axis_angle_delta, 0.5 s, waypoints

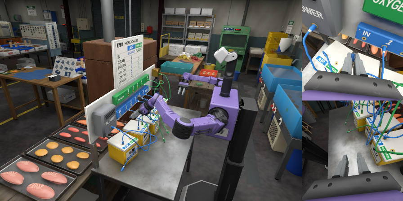R 427 -387 229, 7 76 -64, 100 -9 1, 28. L 608 274 289, 74 19 -65, 24 -97 -1, 12. Base. Camera 104 1255 929, 32 -84 -43, -93 -37 3

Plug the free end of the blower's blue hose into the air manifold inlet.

right position: 0.0 0.0 0.0
left position: 3.4 -1.3 -1.2; rotation: -0.01 -0.04 -1.00 13.6; gripper: 0.0
base: 0.0 0.0 0.0
